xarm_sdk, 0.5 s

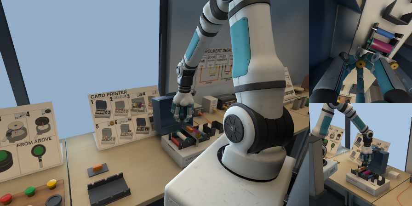R 423 -230 165, 0 0 -100, -63 78 0, 21, tips 0 -16 147, 16 -5 147, 11 16 146, -12 16 146, -17 -6 146. Base. Camera -18 434 567, 64 -67 -37, -72 -69 1
arm.set_servo_cartesian([423.5, -229.8, 164.6, 180.0, 0.4, -141.3])
arm.set_gripper_position(112)
arm.move_thumb(0.0, -16.3, 146.6)
arm.move_index(16.1, -4.6, 146.6)
arm.move_middle(10.7, 15.8, 146.2)
arm.move_ring(-12.1, 15.5, 146.4)
arm.move_little(-17.2, -5.6, 146.3)
base.move(0.0, 0.0, 0.0)

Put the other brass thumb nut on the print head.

arm.set_servo_cartesian([424.2, -242.8, 159.7, 180.0, -0.3, -139.6])
arm.set_gripper_position(31)
arm.move_thumb(0.0, -5.6, 140.7)
arm.move_index(1.0, -0.4, 138.1)
arm.move_middle(1.7, 3.8, 138.2)
arm.move_ring(-0.9, 3.2, 137.4)
arm.move_little(-2.3, -1.9, 137.6)
base.move(0.1, 0.0, 0.0)
